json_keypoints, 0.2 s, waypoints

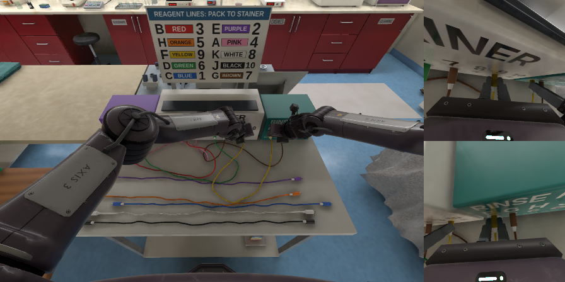R 666 -268 60, 55 19 -81, 0 -97 -23, 12. L 665 -138 59, 55 -31 -78, 0 -93 37, 13. Base. Head 0 50. Camera 125 -3 663, 64 0 -77, 0 -100 0
{"right": {"points": [600.2, -290.3, 157.4, 666.1, -251.9, 63.4, 666.1, -283.2, 56.1]}, "left": {"points": [599.0, -101.3, 151.8, 665.4, -153.2, 64.8, 665.3, -122.8, 52.7]}, "base": [0.0, 0.0, 0.000], "head": [-0.001, 0.874]}

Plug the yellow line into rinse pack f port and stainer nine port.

{"right": {"points": [605.6, -289.9, 157.4, 674.1, -257.7, 63.7, 674.1, -277.2, 59.1]}, "left": {"points": [605.2, -99.5, 151.0, 674.5, -144.8, 63.5, 674.4, -126.1, 56.0]}, "head": [0.001, 0.873]}
